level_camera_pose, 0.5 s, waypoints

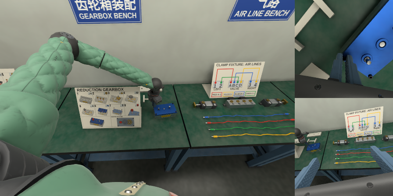R 656 223 107, -17 50 85, 98 -1 20, 110. L 50 707 579, 0 100 0, 56 0 -83, 9. Base. Head 16 47. Camera 1595, 0 74 68, 100 0 0
R664556277483550585598499520110 L512677395500600500556500417009 B500500500 E500500

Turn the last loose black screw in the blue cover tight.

L512677395500600500452500412000
